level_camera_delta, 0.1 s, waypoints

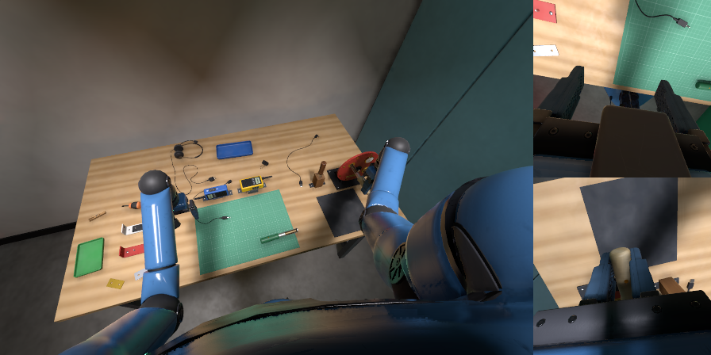R 417 783 484, -11 98 -14, -96 -14 -26, 23. L -300 725 330, 0 100 0, 96 0 29, 94. Base. Camera 1747, 0 82 57, 100 0 0

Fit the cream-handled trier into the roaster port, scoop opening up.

R487500549502499501493 L500500500 B500500500
